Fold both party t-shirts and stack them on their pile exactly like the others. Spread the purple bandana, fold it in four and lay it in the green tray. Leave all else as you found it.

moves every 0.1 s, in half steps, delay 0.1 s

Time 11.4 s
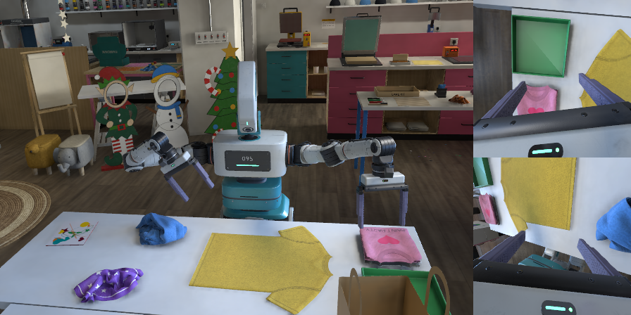C521 R457695652552585496418551526128e379675703 L615691571501599486400500492128e588653645

R533506503497490526500e530444462
R524506501496492525500e532444469
R516506502496494525500e528446477
R512504501496496525500e529446482
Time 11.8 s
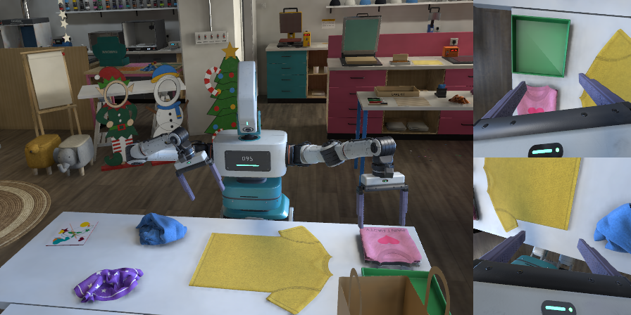C521 R465696652535594498408534518128e386663694 L615691571501599486400500492128e588653645

R507504501496496525500e530448485
R501504498496498522500e527452491
R497504498495500519500e525456497
R495502496495500519500
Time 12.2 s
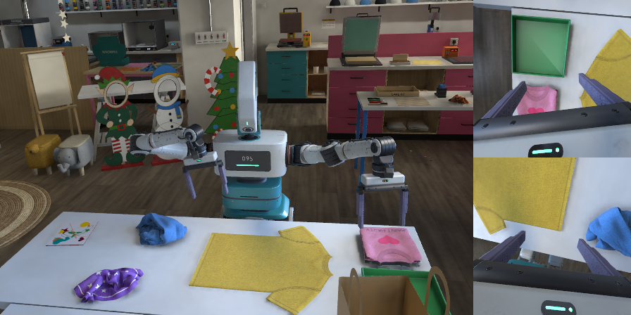C521 R467697652516599496403517515128e392651690 L615691571501599486400500492128e588653645

R495500496495500516500e521466499
R494500498496502515500
R494500501497502510500e515476504
R496500499497500508500
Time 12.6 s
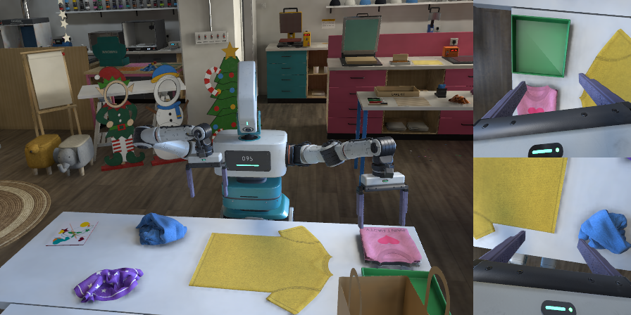C521 R465698652503600493401504515128e397644690 L615691571501599486400500492128e588653645

R497498498498500506500
hold
R500500500
hold
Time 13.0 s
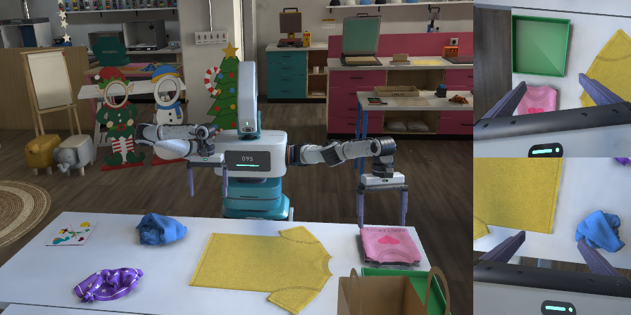C521 R465698651499600491401500516128e399642690 L615691571501599486400500492128e588653645

hold
R500502500500500500497 L499498502501500498497e546480523
L493500509e587466545
R502502501 L488502516499502502500e578472543
R503504500 L486502515500502503500e545486530
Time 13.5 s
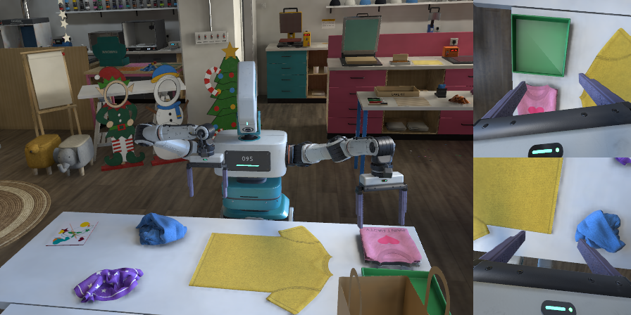C521 R465698652499600491401500516127e399642690 L614691572502599487400501492128e598650650

R501506498500500500494 L477502523502504501494e542488528
R503510500 L462504539503506500500
R504514501497500500493 L448506556503506500493
R504518501 L441510566504508501500
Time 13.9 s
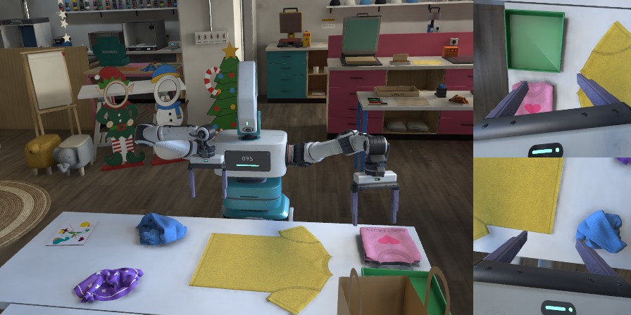C521 R465699651499600491401500516119e399642689 L609692578502599488400501495119e609647658

R504522501497500500492 L440514570506508502492
R506522502 L439518572506508502500e537500537
R506522502500500500492 L440522573506508502492e531500532
R507524501500500500500 L442524574507510501500
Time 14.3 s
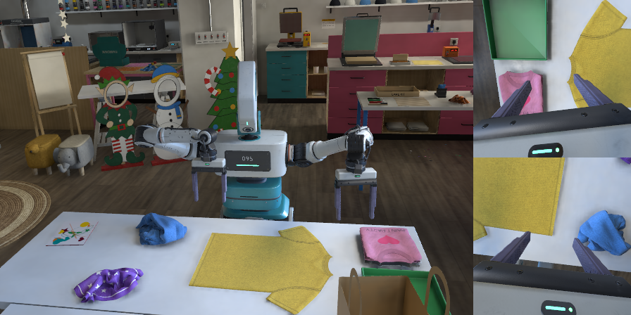C521 R466704652498599489401500516104e399643688 L596695593501599490400501500104e620646668

R507526501497500500492 L445526574507510501492
R506526502e500500500 L445528574509508502500
R506526502498500499492 L446530575509508502492
R506526499497500500500 L449530575507510501500
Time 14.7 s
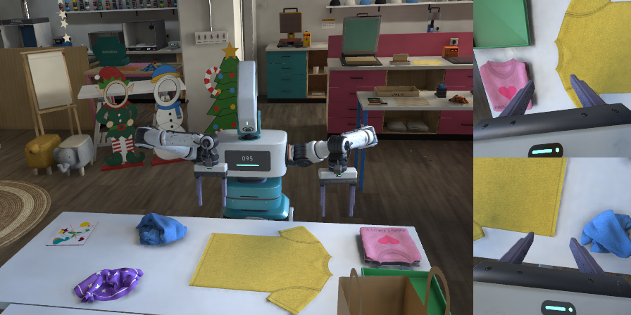C521 R468709652498599488401500516088e399644687 L584701609501600494400501507088e626648673

R506528502497500500492 L452532574507510501492e512506514
R506530502 L454534575507508501500e510504513
R505528504500500500493 L455534577507506501493e510506510
R506528502497500500500 L458534576506504502500e508508506
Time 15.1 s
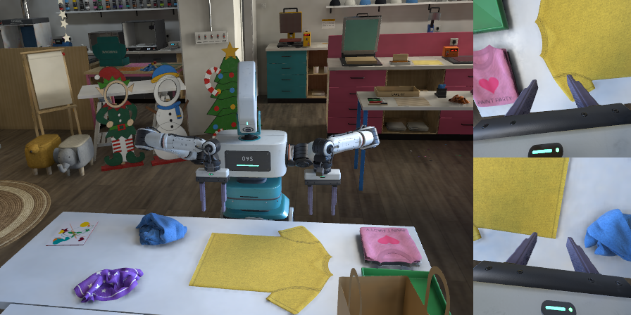C521 R469716652498599487401500516072e399646686 L574708626501600498401501513072e629650676

R508528503497500500494 L461536576506502502494e508506506
R506526505 L464540576507502501500e505504504
R505526504497500500494 L466542575506502499494e502502501
R505526504 L469546575506500499500
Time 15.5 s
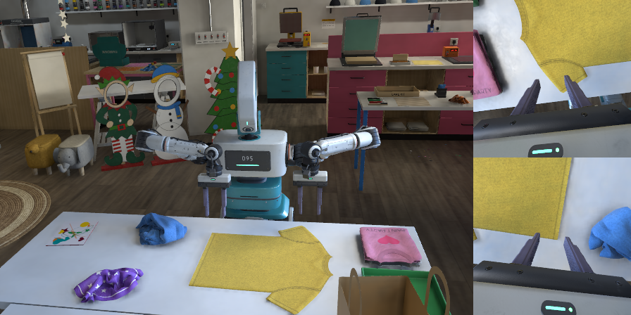C521 R471722653498599486401500516059e400647684 L565716643501600502401500516059e630651678

R506532505497500500492 L473554570507500501492
R506542502 L478564561507500501500
R506552499 L485570545504500501500
R503562500 L493572525e499532479
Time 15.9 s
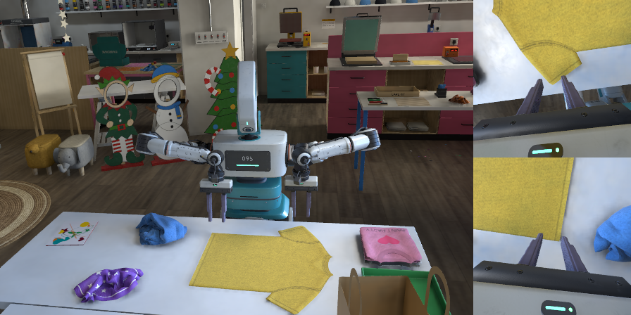C521 R472729654497599484401500516045e401649681 L559728658502600506401501516045e629652676

R501560498 L499564512502500501500e502534481
R500548497 L499548504e501528486
R501530498 L499528502e502520491
L500512500
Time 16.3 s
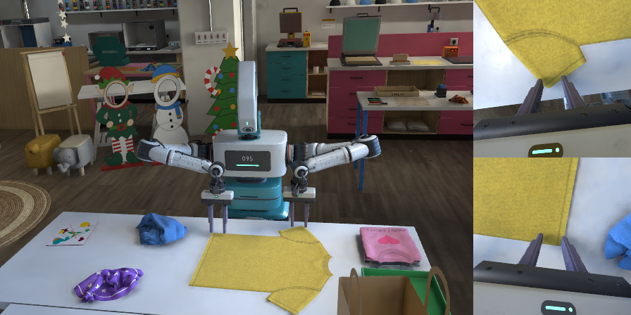C521 R472742653497599484401500516045e403655677 L558742662501600507401500516045e629658671

hold
hold
R500500500 L500500500500500500497
R500502500 L500500500500500500496
R498504499 L500502500500500500509
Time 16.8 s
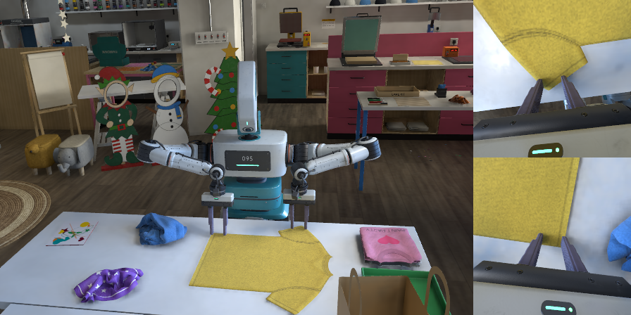C521 R472743653497599484401500516045e403656677 L558743662501600507401500516045e629659671

R498506499
R500506500498500499497 L500502500
R500504500 L500502500
R500506500 L500504500
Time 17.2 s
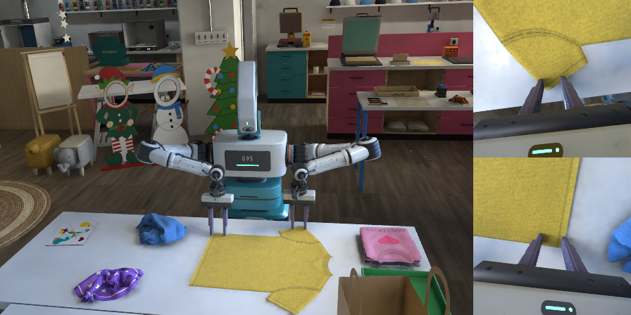C521 R472744653498599483401500516045e403657677 L558744662501600507401500516041e629659671

R501506498500500500509
L500502500
R500504500 L500502500
hold
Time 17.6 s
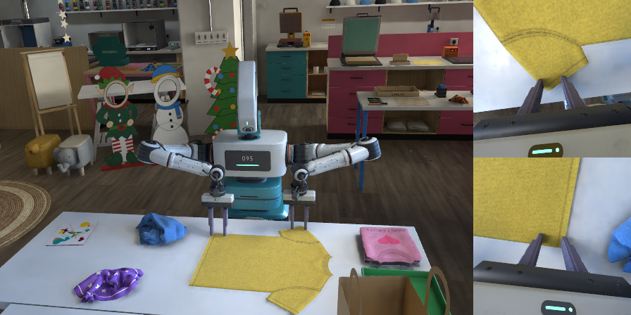C521 R472744653497598483401500516045e403656676 L558744662501600507401500516044e629660671

R500506500 L500504500
R500506500500500500494 L500504500500500500495
R503504500 L497502500
R504506498501500498490 L497504500500500500490
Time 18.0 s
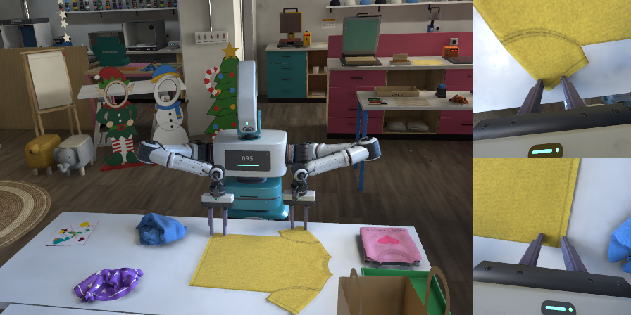C521 R472744653497598483401500516045e403656676 L558744662501600507401500516044e629660671

R506506499 L496504502
R506504499500500500495 L496504502501500498496
R506504499 L494504501
R506506499500500500496 L496504502502500501495
